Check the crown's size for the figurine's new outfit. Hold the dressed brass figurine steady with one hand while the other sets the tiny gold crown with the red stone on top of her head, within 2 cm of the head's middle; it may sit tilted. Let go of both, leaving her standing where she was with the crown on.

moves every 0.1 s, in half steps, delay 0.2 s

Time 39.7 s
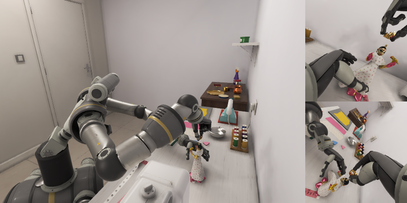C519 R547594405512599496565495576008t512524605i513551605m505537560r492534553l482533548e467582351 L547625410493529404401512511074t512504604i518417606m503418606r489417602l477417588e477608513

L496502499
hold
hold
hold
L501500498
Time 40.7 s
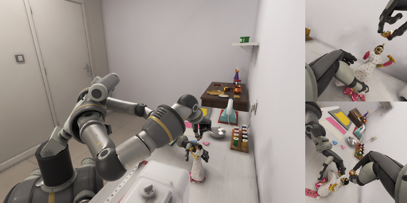C519 R547594405512599496565495576008t512524605i513551605m505537560r492534553l482533548e467582351 L546624407494527404401511510074t512504604i518417606m503418606r489417602l477417588e478604512

L500498473498504499500t500498500m500501500r500503500l500501501
L500502477t500495500i500504500m500505500r500506500l500504502
L500502479500502500500t500492500i500507500m500508500r500509500l500507503
L497500480500502500500t500490500i500510500m500510500r500510500l500509503
L498502485t500489500i500510500m500511500r500511500l500510502
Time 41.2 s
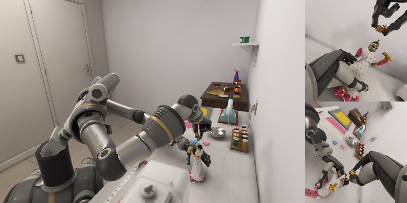C519 R547594405511599496565495576008t512524605i513551605m505537560r492534553l482533548e467582351 L546624400491526404401511512068t513501605i518420606m503421606r489421602l477419589e474613504

L500500492498502499500t500489500i500510500m500511500r500511500l500511500
Lt500489500i500510500m500511500r500510500l500510500
Lt500495500i500509500m500505500r500505500l500503500
Lt500497500i500505500m500504500r500504500l500503500
Lt500501500l500503500
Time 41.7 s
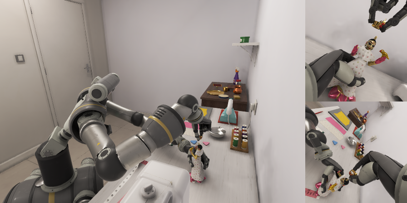C519 R547594405512599496565495576008t512524605i513551605m505537560r492534553l482533548e467582351 L545625398489526404402511514036t513485605i518435606m503437606r489437602l477435592e473615499

Lt500495499i500503499m500503499r500506500l500507500
L500500500t500499500i500501500m500501500r500501500l500501500
Lt500498500i500503500m500501500r500501500l500501500
Lt500495499i500504499m500502499r500503500l500503500
Li500505499m500503499r500506500l500506500
Lt500497500r500506500l500506500
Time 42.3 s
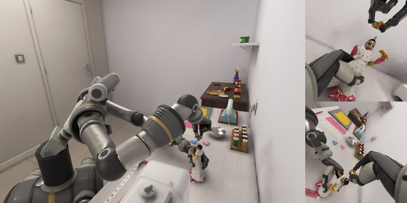C519 R547594405512599496565495576008t512524605i513551605m505537560r492534553l482533548e467582351 L545625398490526404402511514030t513482604i518440606m503440605r489441602l477439592e473615499

Li500501500
Lt500501500l500502500
Lt500501500r500502500l500502500
Lm500501501
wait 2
Lt500498500i500501500m500501500
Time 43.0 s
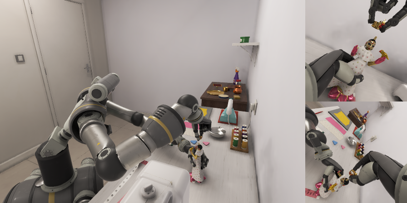C519 R547594405512599496565495576008t512524605i513551605m505537560r492534553l482533548e467582351 L545625398490526404402511514022t513479604i518445605m503443605r489449602l477447592e473615499

Lt500495499i500503500m500502499l500501500
Lr500501500
Lt500495499i500503499m500502499
Li500502500r500502500l500501500
Lm500501500
hold
Lt500496500i500501500m500501501l500501500
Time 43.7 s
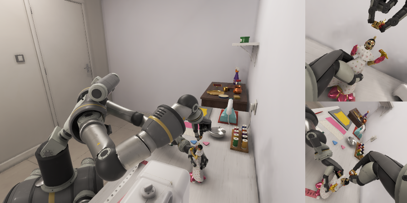C519 R547594405512599496565495576008t512524605i513551605m505537560r492534553l482533548e467582351 L545625398490526404402511514016t513475604i518449604m503446604r489450602l477448592e473615499

Lr500502500
Lt500495499i500502500m500502500l500502500
Lt500494499r500503500l500502500
Li500502500m500502500r501503499l500503500
Lr501503499
R501500502 L501500502t500494499i500502500m500502500r501504499
R501500504 L503500505t500493498l500503499
R501500504 L504500509
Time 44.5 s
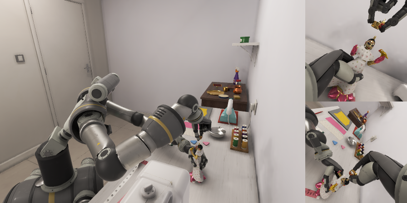C519 R547594405512599496565495576008t512524605i513551605m505537560r492534553l482533548e467582351 L545625398490526404402512514013t513475604i518451605m503449605r490451603l477450592e473615499

R501500504 L504500509m500501500r500504499l500503499
R501500504 L505500512t500494499
R501500504 L506500514t500495499
R501500504 L506500514
R503500505 L506502514t500495499i499500500
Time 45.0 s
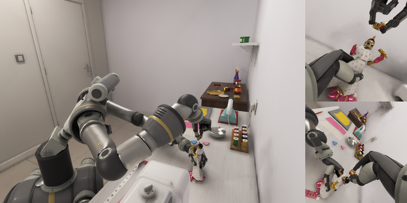C519 R547594406512599496565495576008t512524605i513551605m505537560r492534553l482533548e468582351 L546624400490525404402512514012t513476604i518452605m503451605r489453603l477451592e473616500

R503500505 L505502512t500496499m500499500
L503500511i500499500
R501500502 L502500507
R501500504 L503500505t499496499
Lt500493499i500501500m500501500
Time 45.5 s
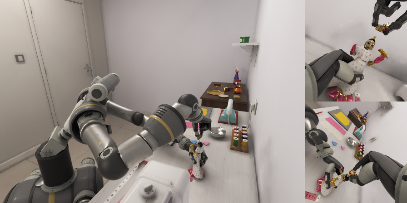C519 R548594407511599496565495576008t512524605i513551605m505537560r492534553l482533548e469582352 L547624403490526404402512514014t513477605i517452605m503450605r489453603l477452592e473616503

Lt500491498i500502499
Lt500490498i500503499
hold
Lt500494499i500500501
hold
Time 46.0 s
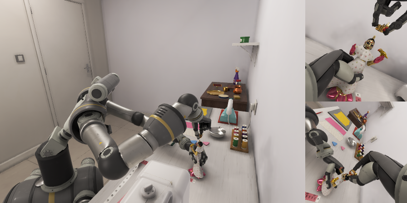C519 R548594408512599496565495576008t512524605i513551605m505537560r492534553l482533548e469582352 L547624403490526404402512514011t513475604i517453604m503451605r489454603l476451592e473616503

Lt500496499i500499500
Lr500502500l501503500
hold
R501506498 Lt499496499
R501512496
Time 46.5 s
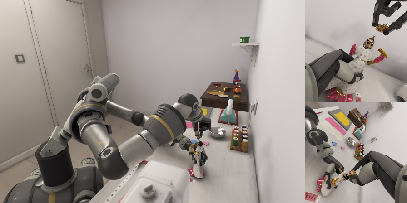C519 R548594407512599496565495576008t512524605i513551605m505537560r492534553l482533548e469582352 L547625403490526404402512514012t513476604i517453605m503451605r489455603l476452592e473616503

R502518499
R502518501 Lt500494499
R500516500 Li500501500
R500512500
R500508500
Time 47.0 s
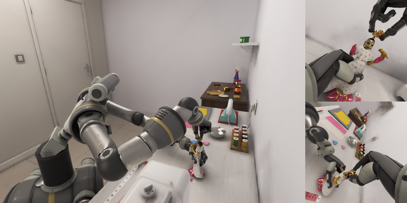C519 R548598407512599496565495576008t512524605i513551605m505537560r492534553l482533548e468583351 L547625403490526404402512514012t513476605i517452605m503451605r489455603l476452592e473616503

hold
Lt499496499i500499500
hold
hold
R501500502 Lt500492499i500502500m500501500
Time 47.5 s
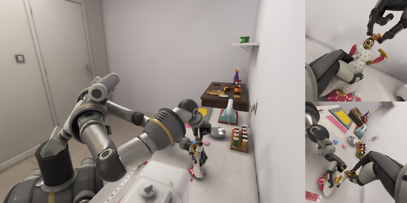C519 R548599407512599496565495576008t512524605i513551605m505537560r492534553l482533548e468583351 L547625403490526404402512514011t513476604i517453605m503451605r489456603l476452593e473616503

hold
R501502504 Lt500491499
Rt501502499 Lt500492498
R501500502t500501500i500499500 Lt500491498i500501500m500501500r500501499
Rt500499500i500501500 Lt500492498
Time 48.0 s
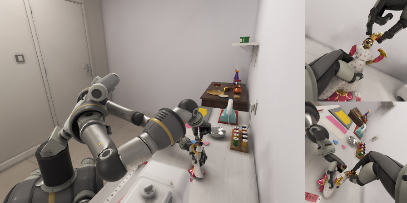C519 R548599408512599496565495576008t512524605i513551605m505537560r492534553l482533548e468583351 L547624403490526404402512514009t513474605i517454605m503452605r489456603l476452593e473616503

Lr500502500
Rt500499500i500501500
Rt500499500i500501500 Lt500495499
Rt500497500i500503500
Rt500494500i500507500m500500501r500500501 Lt499496499
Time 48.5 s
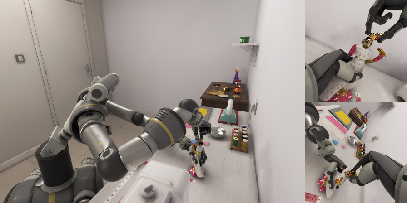C519 R548599408512599496565495576009t512523605i513553605m505537560r492534553l482533548e468583351 L547624403490526404402512514007t513473604i518454605m503453605r489457603l476452593e473616503

Rt500491500i499510500l500500501 Lt499497499i500499500
Ri499510500m500500502r500500502
Rl500500501
Rl500500501 Lt500494499i500501500
Rm500500501 Lt500492498i500502499
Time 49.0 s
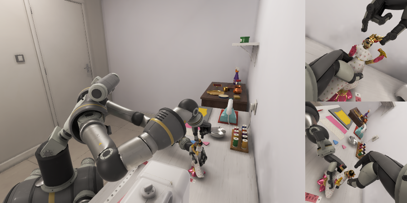C519 R548599408512599496565495576023t512514605i513563605m505537561r492534554l482533549e468583351 L547625403490526404402512514008t513474604i518454605m503453605r489457603l476452593e473616503

Li500503499
Li500501500
Lm500501500
Lt500494499i500501500
Li500501500
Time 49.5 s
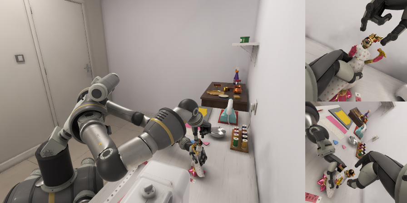C519 R548599408512599496565495576025t512513605i512565605m505537562r492534555l482533550e468583351 L547624403490526404402512514005t513472604i518455604m503453605r489458603l476452593e473616503

Lt500496499i500500499
Li500499500
R500498500 Lt500498500m500499500
Lt500499500
R500498500 Ll500502499
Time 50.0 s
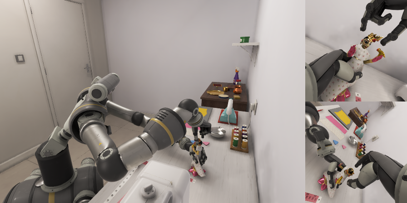C519 R548599408512599496565495576025t512513605i512565605m505537562r492534555l482533550e468583351 L547625403490526404402512514004t513470604i518455604m503454605r489458603l477452593e473616503

R500488500 Lt499505501i500493502m500493502r499493502l499496501
R500472500 Lt499520503i500476504m500480503r499480503l497481501
R496456501 Lt500532501i500466502m500469502r499463501l499470498
R490444497496500499500 Lt500530499i500469498m500470499r500464498l501469494
R474438490492500493500 Lr501476497
